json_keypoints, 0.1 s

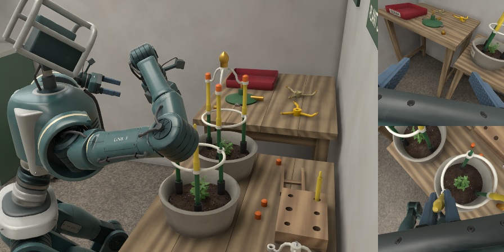R 347 -164 346, 40 12 -91, 28 -96 0, 13. L 320 401 265, 91 -23 -35, -28 -96 -9, 110. Base. Camera -28 -1110 776, 37 83 -42, 90 -43 -4
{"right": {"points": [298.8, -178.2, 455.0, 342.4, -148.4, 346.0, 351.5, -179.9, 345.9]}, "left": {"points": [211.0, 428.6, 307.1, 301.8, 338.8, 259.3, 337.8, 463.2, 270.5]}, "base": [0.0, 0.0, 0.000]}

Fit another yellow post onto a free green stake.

{"right": {"points": [304.8, -176.3, 443.8, 350.6, -152.6, 334.9, 356.1, -171.8, 334.9]}, "left": {"points": [210.7, 428.5, 307.3, 301.6, 338.6, 259.4, 337.6, 463.1, 270.6]}, "base": [0.1, 0.2, 0.000]}
